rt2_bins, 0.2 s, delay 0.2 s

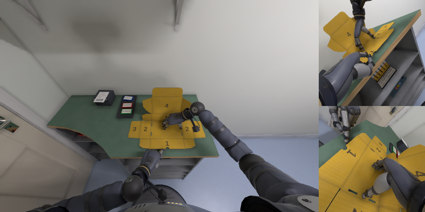R 485 -103 865, 9 0 -100, 6 100 1, 90, tips 13 -6 125, 20 100 125, 3 99 124, -13 101 122, -27 100 105. L 305 3 847, 26 -13 -96, -86 43 -29, 0, tips 33 -78 95, 28 -104 123, 6 -40 64, -10 -38 59, -22 -37 54. Base. Head -2 47. Camera 125 -2 1463, 68 -3 -73, -4 -100 0

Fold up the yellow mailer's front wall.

0 128 128 128 128 128 128 17 128 128 128 128 128 128 128 128 128 128 128 128 128 128 128 128 128 128 128 128 128 255 128 128 128 129 126 127 128 128 128 128 128 128 128 128 128 128 128 128 128 128
